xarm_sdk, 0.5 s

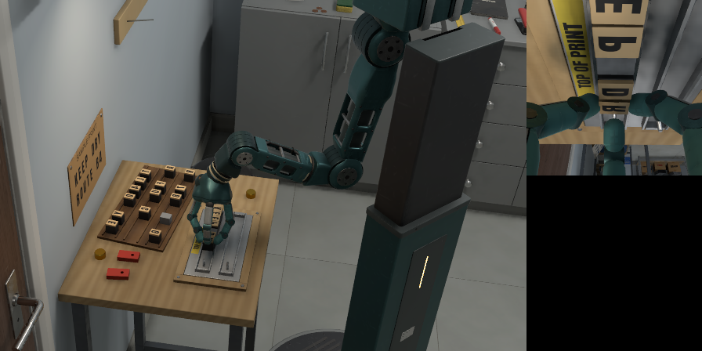R 187 368 46, -32 30 -90, -92 -32 22, 19, tips 0 -22 152, 19 11 152, -9 5 148. Base. Camera -946 1174 1239, 62 -53 -58, -61 -79 7
arm.set_servo_cartesian([186.7, 368.3, 46.4, 166.4, 22.3, -75.9])
arm.set_gripper_position(110)
arm.move_thumb(0.0, -21.8, 151.8)
arm.move_index(18.7, 10.8, 151.7)
arm.move_middle(-8.9, 5.1, 147.8)
base.move(0.0, 0.0, 0.0)

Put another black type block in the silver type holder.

arm.set_servo_cartesian([188.0, 367.1, 45.1, 166.4, 22.3, -76.0])
arm.set_gripper_position(140)
arm.move_thumb(0.0, -25.3, 152.0)
arm.move_index(21.5, 12.6, 152.1)
arm.move_middle(-11.4, 6.6, 147.8)
